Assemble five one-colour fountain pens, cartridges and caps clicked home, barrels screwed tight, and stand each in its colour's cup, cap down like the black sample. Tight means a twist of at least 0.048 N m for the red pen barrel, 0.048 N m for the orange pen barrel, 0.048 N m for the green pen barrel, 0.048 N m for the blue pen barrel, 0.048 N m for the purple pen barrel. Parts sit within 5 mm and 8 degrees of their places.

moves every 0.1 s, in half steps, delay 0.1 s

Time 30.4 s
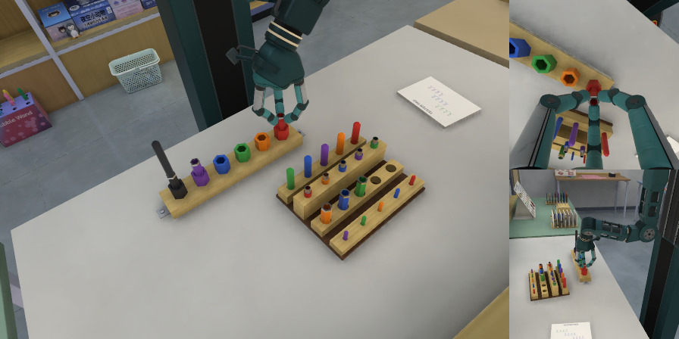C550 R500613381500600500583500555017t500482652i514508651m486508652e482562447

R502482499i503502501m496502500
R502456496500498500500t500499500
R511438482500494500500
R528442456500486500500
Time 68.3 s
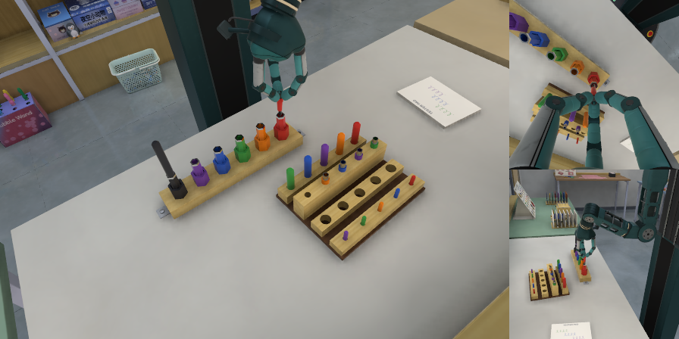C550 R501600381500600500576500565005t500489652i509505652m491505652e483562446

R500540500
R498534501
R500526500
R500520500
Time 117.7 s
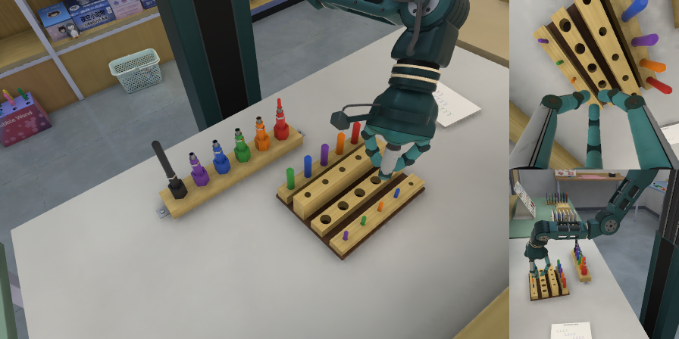C550 R546613339499600501542499591015t500484652i514508652m486508652e514547406

R522526483
R509512495
R500506500
R498504501
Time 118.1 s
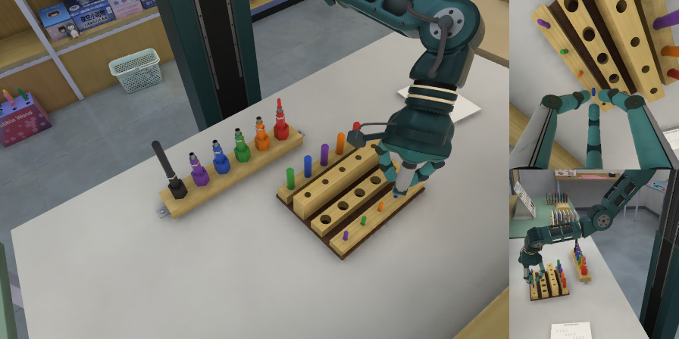C550 R549617337500600501542500591015t500484652i514508652m486508652e517543403

hold
hold
hold
R500510500
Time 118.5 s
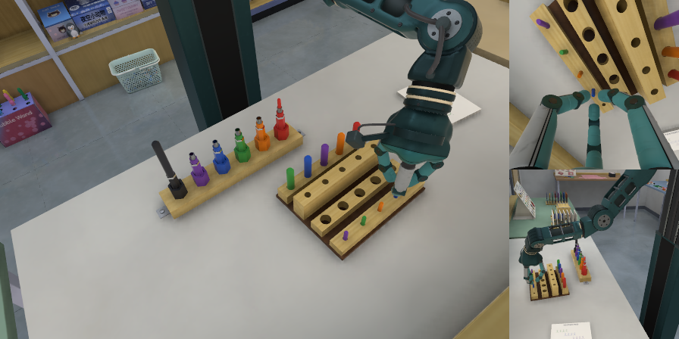C550 R549617337500600500542500591015t500484652i514508652m486508652e517543403

R500520500
R500526500
R502526499t500503500i498499500m502499500
R502520499t500505500i496497500m504498500
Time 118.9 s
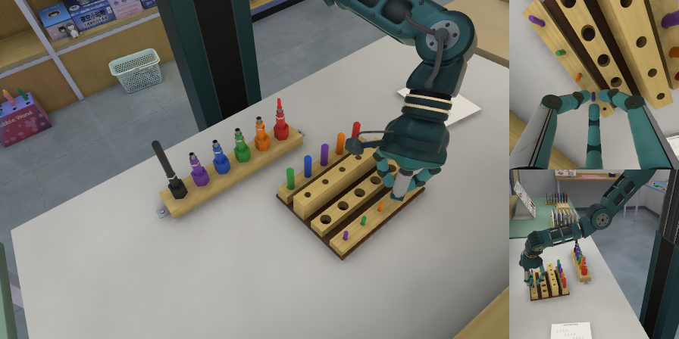C550 R549622337500600500542500591015t500485652i514508652m486508652e518541401

R502510499t500505500m504498500
Rt500505500i495497500m504498500
R498500501t500505500i495497500m504497500
Rt500503500i497499500m505497500
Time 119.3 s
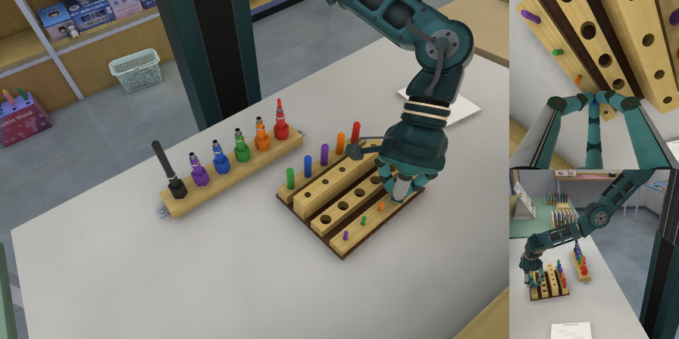C550 R549624337500600500542500591005t500491653i509505653m490506653e519541400

Rt500505497i492495495m508495495
R500496500t500512493i484491489m516491489
R500474500t500512493i484491489
R494448501
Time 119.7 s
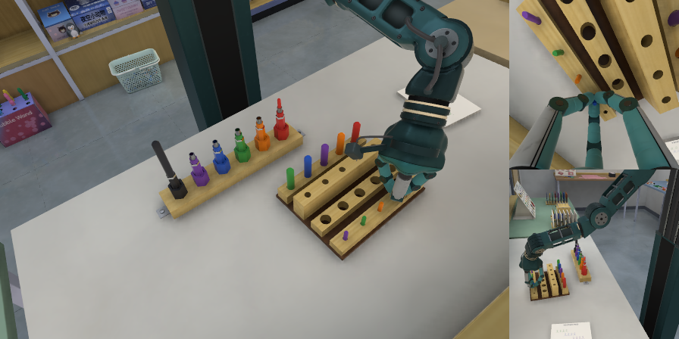C550 R549621337500600500542500591002t500492652i508505652m491505652e518542402

R474436508
R451436515t500512492i483490488m517490488
R430448522500500500500t500514492i482489487m519489487
R416460526t500515491i480488485m520488485
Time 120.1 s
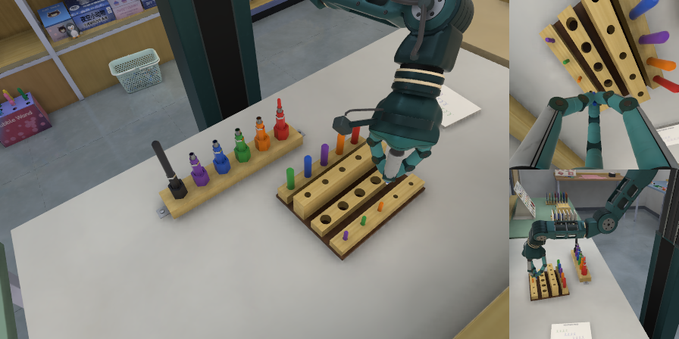C550 R540608339500600500542500591001t500492652i508505652m492505652e509550409

R408472528
R405478527
R403482528
R405482527
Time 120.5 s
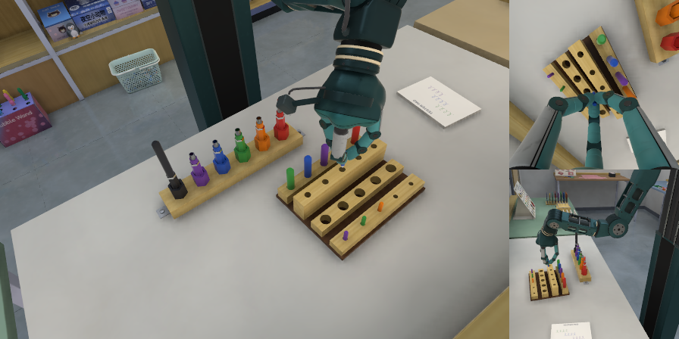C550 R520603345500600500542500591001t500492652i508504652m492505652e497557419

R403482528501502502500
R403482528
R403482528
R406482529
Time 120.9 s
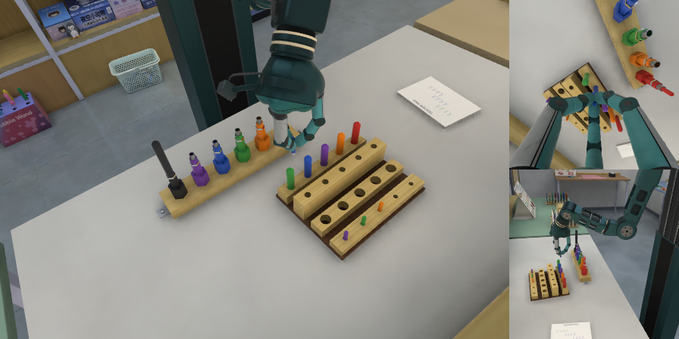C550 R499599351500600500543500590001t500492652i508504652m492505652e489560428

R406482529
R408482528
R411486526
R416490523
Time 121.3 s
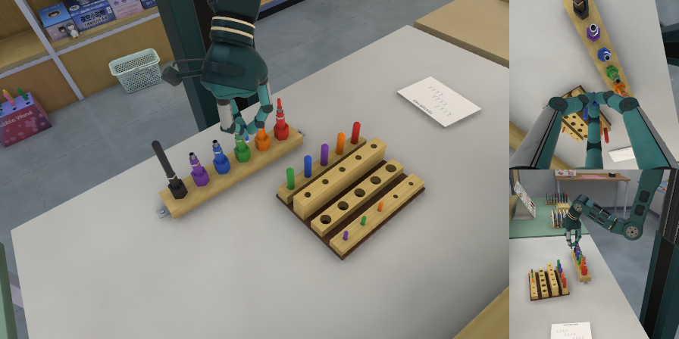C550 R480595357500600500543500590001t500492652i508504652m492505652e484562434

R433498520
R451506515
R474508508
hold
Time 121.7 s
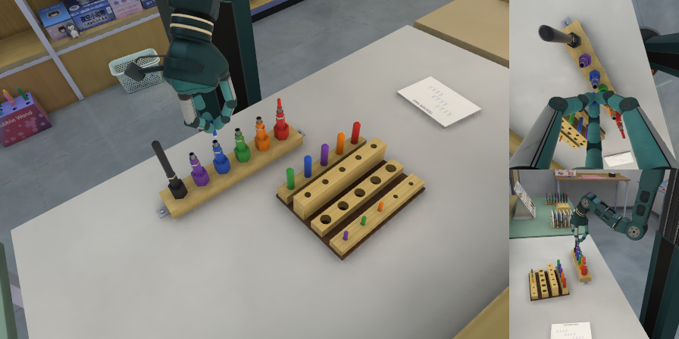C550 R469596360500600500543500590001t500492652i508504652m492505652e483562437

hold
hold
R500500500
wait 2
R500502500
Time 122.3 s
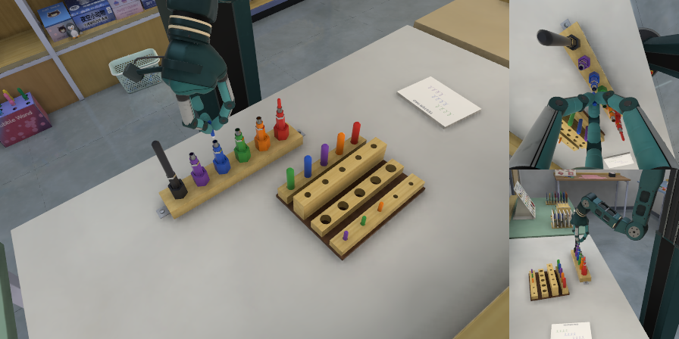C550 R469596360500600500543500590001t500492652i508504652m492505652e483562437

R501504502
R501508502
R501510502
R500512500
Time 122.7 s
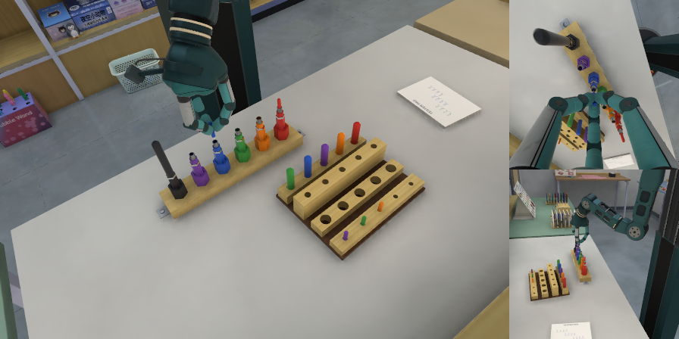C550 R469598360500600500543500590001t500492652i508504652m492505652e483562438

R500512500
R500512500
R500510500
R500510500
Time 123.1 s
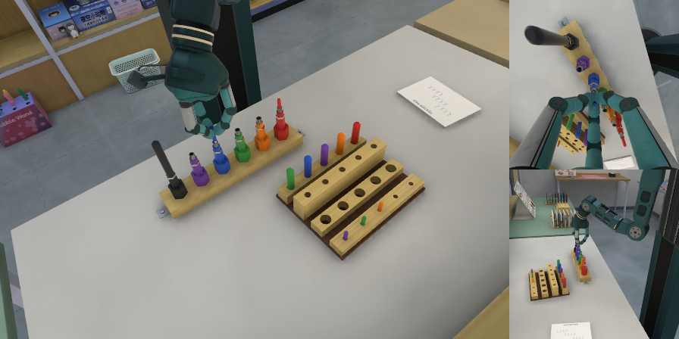C550 R469600360500600500543500590001t500492652i508504652m492505652e483562439

R500512500
R501514502
R501516502
R501518502
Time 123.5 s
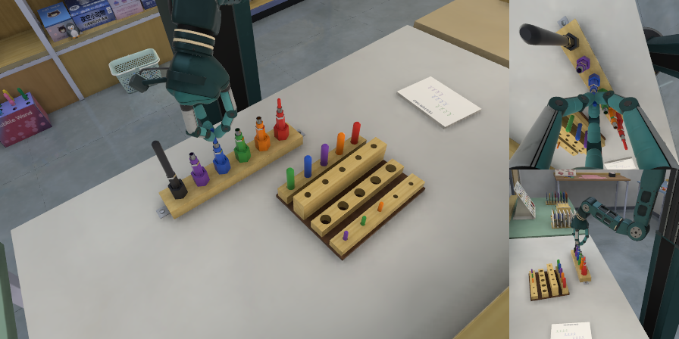C550 R469602360500600500543500590001t500492651i508504652m492505652e483562439

R500516500
R499520503
R499522503
R501524502
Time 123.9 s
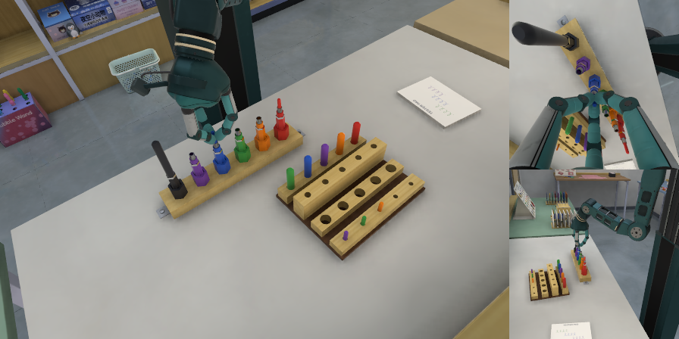C550 R469603360500600499543501590001t500492651i508504651m492505651e483562440

R500500500502500499500
hold
hold
hold
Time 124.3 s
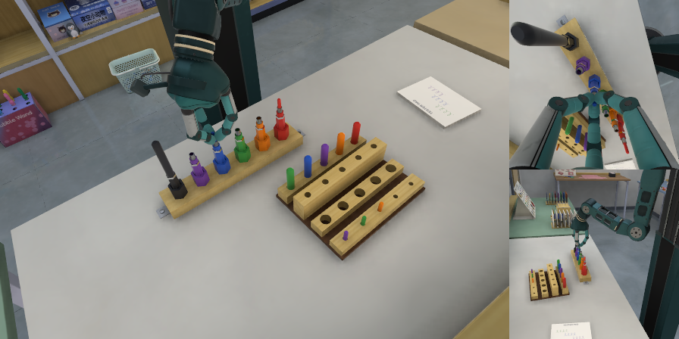C550 R469603360500600500543500590001t500492651i508504651m491505652e483562440

R501498502
hold
hold
R500500500t500511494i485491490m516491490
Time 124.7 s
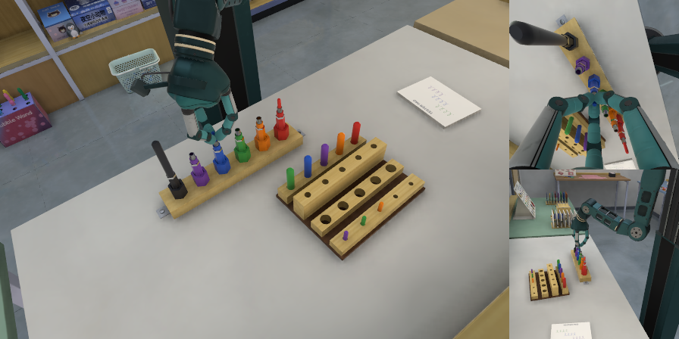C550 R469603360500600500543500590001t500492651i508504651m491505652e483562440

Rt500504498i495497497m506497497
R501498502t500499500i501500500m499500500
Rt500499500
Rt500498500i501501500m499501500
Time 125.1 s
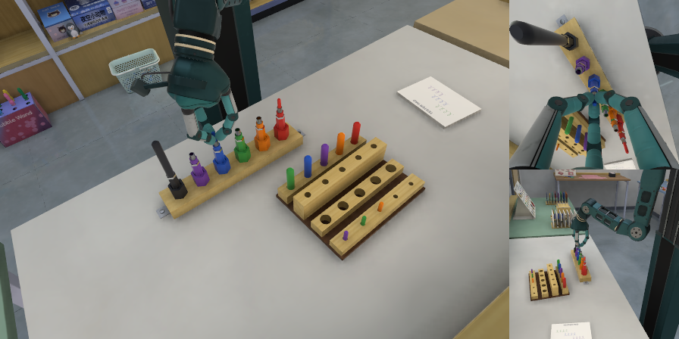C550 R469603360500600500543500590005t500490652i509505652m490506652e483562440

R500498500t500498499i501501499m498501499
R500494500t500496499i503502499m497502499
R499486498t500497500
R501464497t500497501i503502501m498501501
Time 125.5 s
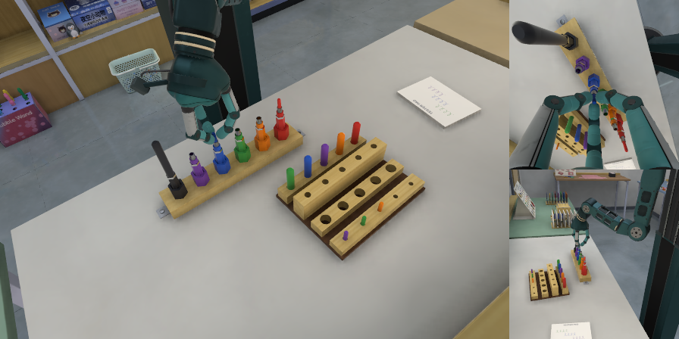C550 R469601360500600500543500590011t500487651i512507651m487507651e483562440

R506442490t500498501
R522440466t500498501
R542454441
R564484431
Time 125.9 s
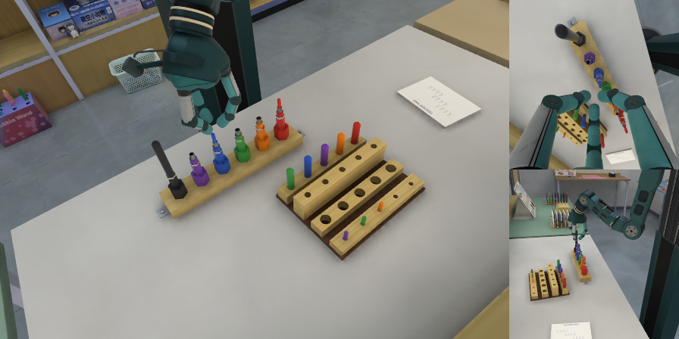C550 R473590354500600499543501590015t500485652i513508652m486508652e483561429

R579510433
R591528450
R597534465
R599538475
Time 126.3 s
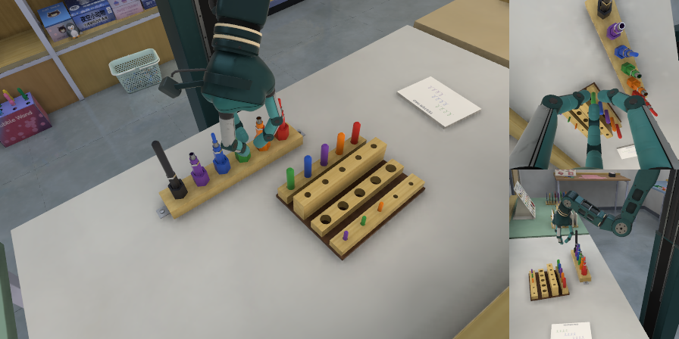C550 R492595342500600500543500590015t500484653i513508652m486508652e488558420

R599538475
R599540475
R601540474
R599540475
